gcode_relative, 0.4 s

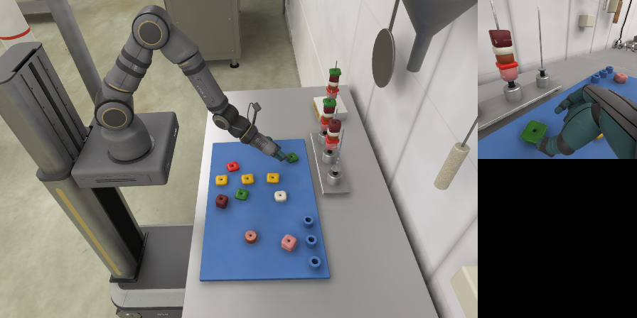R 541 -21 55, 61 30 -73, 44 -90 0, 30, tips 12 10 105, 12 68 106, 5 36 63. Base. Camera 463 -767 794, -6 70 -71, 100 1 -7

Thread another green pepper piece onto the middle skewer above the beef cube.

G91 G1 X19.8 Y10.5 Z-27.0 A0.3 B-0.3 C0.0 S29.7
